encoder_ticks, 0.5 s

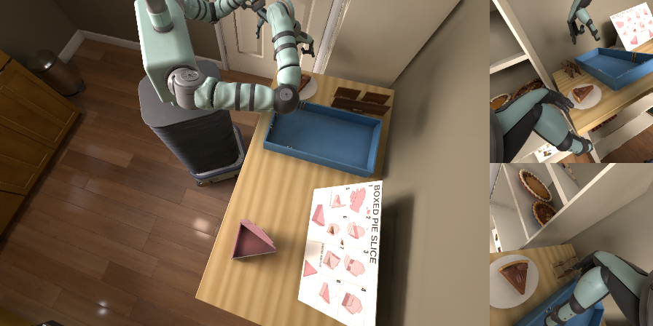R joints 82 45 -54 111 108 -142 133, 498 -115 244, -3 -14 -99, 98 -19 0, 60, tips 13 -11 103, 13 86 105, 5 37 63. L joints 34 34 -12 121 100 -109 61, 421 108 164, -24 -35 -90, -83 56 0, 61, tips 12 -3 104, 18 -76 105, 4 -76 105. Torso joints 287. Base. Camera 140 -747 971, 3 34 -94, 96 -26 -6
2977,2557,1430,3307,3277,434,3566,60,13,-11,103,13,86,105,5,37,63,2439,2430,1911,3424,3185,810,2747,61,12,-3,104,18,-76,105,4,-76,105,287,0,0,2048

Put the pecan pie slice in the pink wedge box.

2974,2563,1433,3313,3277,436,3565,60,12,-11,104,12,89,104,5,36,63,2442,2429,1907,3427,3182,809,2752,62,12,-2,104,18,-77,105,4,-77,105,287,18,49,2071
